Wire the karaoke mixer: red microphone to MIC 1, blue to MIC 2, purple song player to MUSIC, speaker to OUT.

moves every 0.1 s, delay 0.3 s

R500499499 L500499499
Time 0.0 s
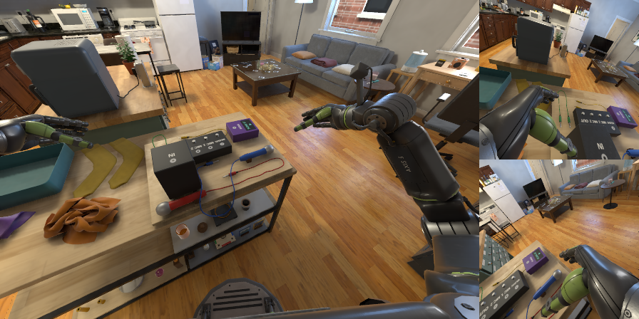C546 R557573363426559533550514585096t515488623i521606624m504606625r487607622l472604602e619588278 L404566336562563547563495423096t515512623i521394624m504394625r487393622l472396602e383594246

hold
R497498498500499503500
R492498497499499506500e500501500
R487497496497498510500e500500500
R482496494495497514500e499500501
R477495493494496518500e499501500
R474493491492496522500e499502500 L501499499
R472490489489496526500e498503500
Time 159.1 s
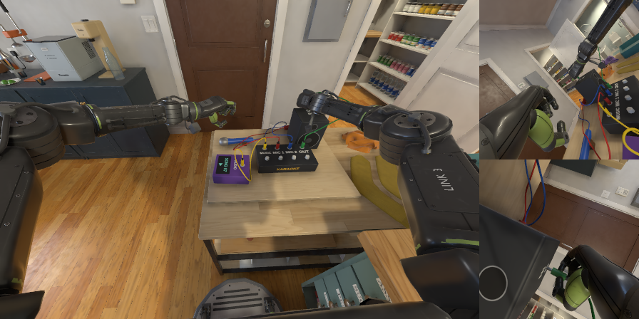C546 R593592430568537563429509570002t516535605i518559608m506545563r490543555l478542551e591551311 L497587388548579538433561458014t517473606i517432608m507456574r490460566l479461560e418541301

R500515496
hold
hold
hold
hold
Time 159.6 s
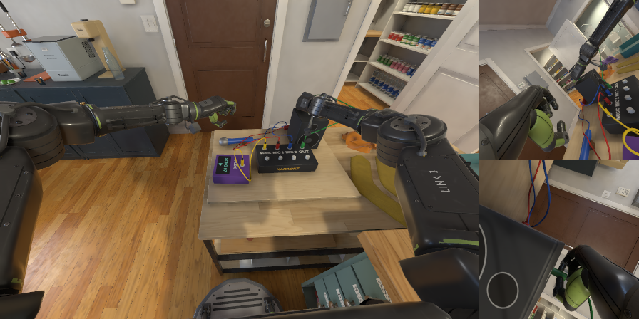C546 R593595430568537563429509570001t515536605i518559609m506545563r490543555l478542551e590553311 L498587388548579538433561458014t517473606i517432608m507456574r490460566l479461560e418541301

hold
hold
hold
R500506497t503511495i503487493
R500502497t500501500i500498500
R500501497t499498500i499502500
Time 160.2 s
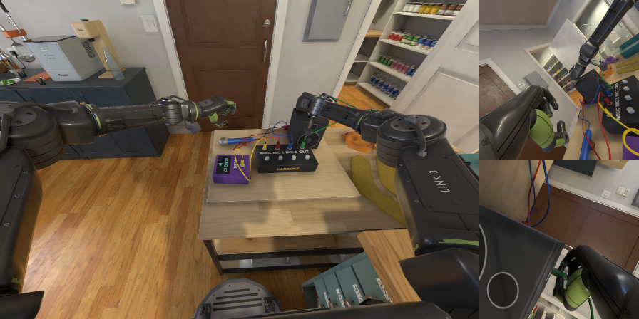C546 R593595430568537563429509570001t515536605i518559609m506545563r490543555l478542551e590553311 L497586388548579538433561458014t517473606i517432608m507456574r490460566l479461560e418541301

R500502497t499496501i498503499
Rt500491499i499509498m500499502r500499502l500499501
R500499498t499483500i498516498m500499506r500499504l500499504 L499498497
Rt501488500i498513499r500498507l500499503 L499497493
R498497497i499506500m500500506r500499505l501499505 L498496488
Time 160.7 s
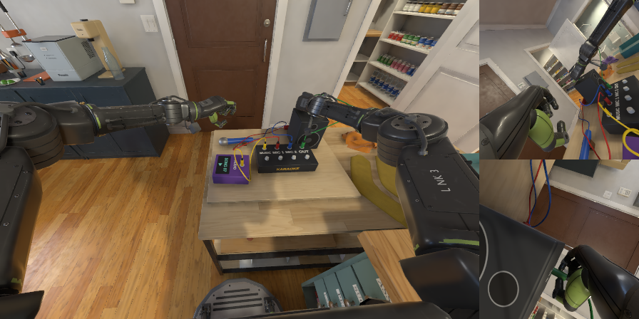C546 R592595429568538563429510570006t515532606i518562609m506545563r490543555l478542551e590552310 L497587387548579538433561458014t517473606i517432608m507456574r490460566l479461560e417541300

R494496493m500500506l500500503 L496495483
R490495489r500500502l500500503 L496494481
R484492483i500499500m500500503r500500502l500500502 L496494479
R479488478r500500502 L496495479
R478483472498500500500m500500501r500500502 L496494479
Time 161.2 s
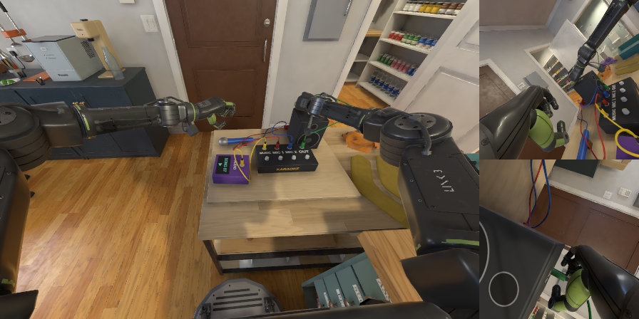C546 R591594428568538563429511570026t516519606i516575608m506544572r490541562l478540556e591551310 L496585382548579538433561458014t517473606i517432608m507456574r490460566l479461560e413540298

R481479468495500500500l501500501 L496494479
R485477464493500500500 L496494479
R489477461492500499500r500499501 L496495479
R494476460493500499500l500499501e516476483 L496494480
R498476459494500500500e517477481 L497494480
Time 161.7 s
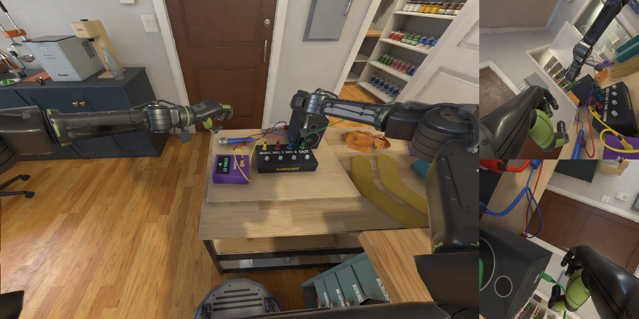C546 R581587414568540561429513569025t516519606i516575608m506544574r490541565l478540558e600544305 L494583372548579539433561458014t517473606i517432608m507456574r490460566l479461560e404539292

R501476458494501500500 L497494479
R502477460494501500500 L497495480
R503482467495501500500 L497496483
R503487477496500499500 L498497488
R502493488 L498498494
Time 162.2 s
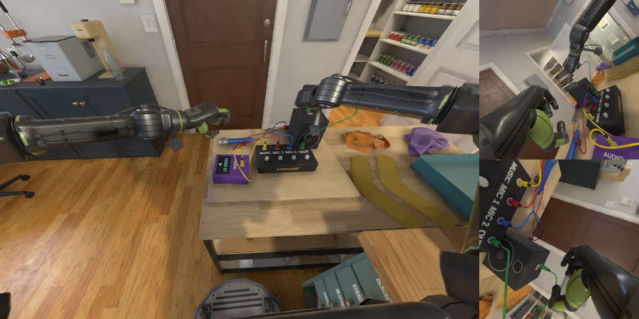C546 R579575393568546557429522567025t516519606i516575608m506544574r490540566l478539560e610533294 L492580361548579538433561458014t517473606i517432608m507456574r490460566l479461560e397538287

R500497496
hold
hold
hold
hold
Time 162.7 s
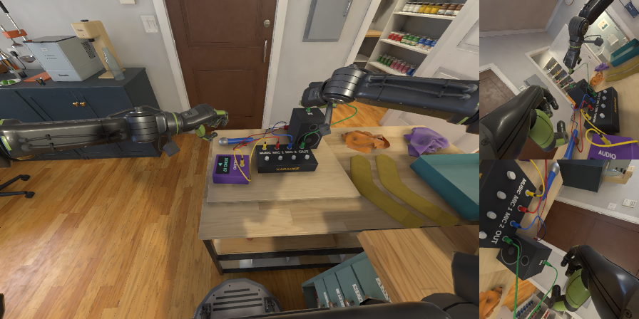C546 R580570385568548555429525566025t516519606i516575608m506544574r490540566l478539560e615530289 L492579357548579538433561458014t517473606i517432608m507456574r490460566l479461560e394538284

L500499498
R501499499 L501499498
hold
R500499499
hold
hold
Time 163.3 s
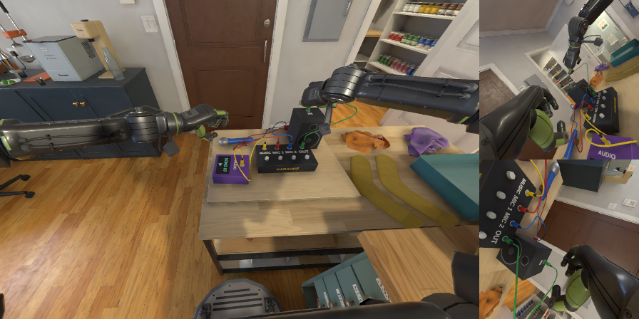C546 R580570385568548555429525566025t516519606i516575608m506544574r490540566l478539560e615530288 L492579357548579538433561458014t517473606i517432608m507456574r490460566l479461560e394538284

hold
hold
hold
hold
hold
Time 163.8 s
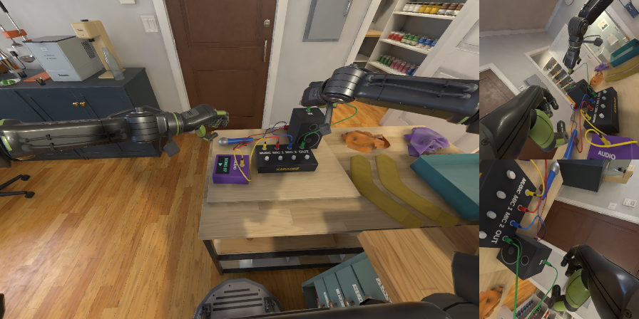C546 R580570385568548555429525566025t516519606i516575608m506544574r490540566l478539560e615530288 L492579357548579538433561458014t517473606i517432608m507456574r490460566l479461560e394538284

hold
hold
hold
hold
hold
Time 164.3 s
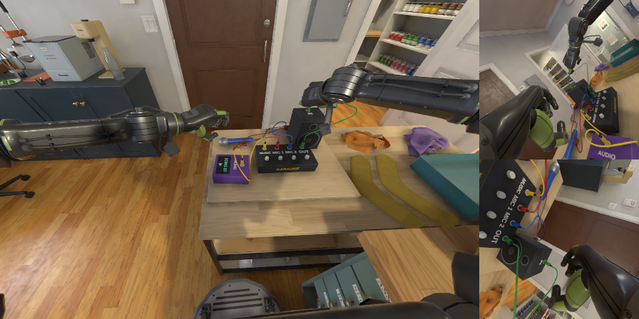C546 R580570385568548555429525566025t516519606i516575608m506544574r490540566l478539560e615530288 L492579357548579538433561458014t517473606i517432608m507456574r490460566l479461560e394538284

done
